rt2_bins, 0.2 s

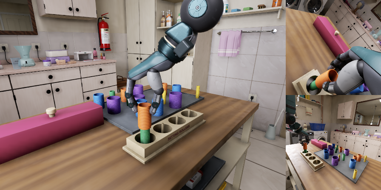R 428 163 119, 0 0 -100, 93 38 0, 27, tips 15 25 124, 24 67 125, 6 69 126. Camera 138 417 274, 72 -62 -30, -66 -75 -2

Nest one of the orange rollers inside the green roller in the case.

0 128 128 116 128 128 128 222 128 128 128 128 128 128 128 128 128
